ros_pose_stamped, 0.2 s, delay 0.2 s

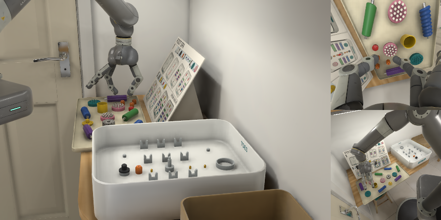R 126 591 85, -4 -3 -100, -89 -45 5, 36, tips 0 -31 176, 30 124 157, 0 28 178, -30 124 157. Base. Camera 1130 -534 539, -55 77 -34, 81 58 0
pose: {position: {x: 0.1258, y: 0.5907, z: 0.0848}, orientation: {x: 0.850, y: -0.526, z: -0.009, w: 0.025}}
gripper: {position: 0.0357}
thumb: {thumb_x: 0.0000, thumb_y: -0.0305, thumb_z: 0.1756}
index: {index_x: 0.0303, index_y: 0.1242, index_z: 0.1569}
middle: {middle_x: 0.0000, middle_y: 0.0285, middle_z: 0.1783}
ring: {ring_x: -0.0303, ring_y: 0.1244, ring_z: 0.1571}
base: {forward: 0.0000, left: 0.0000, turn_left: 0.000}

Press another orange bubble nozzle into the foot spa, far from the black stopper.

pose: {position: {x: 0.0894, y: 0.6280, z: 0.0667}, orientation: {x: 0.874, y: -0.485, z: -0.010, w: 0.022}}
gripper: {position: 0.0356}
thumb: {thumb_x: 0.0000, thumb_y: -0.0308, thumb_z: 0.1762}
index: {index_x: 0.0303, index_y: 0.1236, index_z: 0.1575}
middle: {middle_x: 0.0000, middle_y: 0.0283, middle_z: 0.1783}
ring: {ring_x: -0.0303, ring_y: 0.1244, ring_z: 0.1570}
base: {forward: -0.0001, left: 0.0000, turn_left: 0.000}
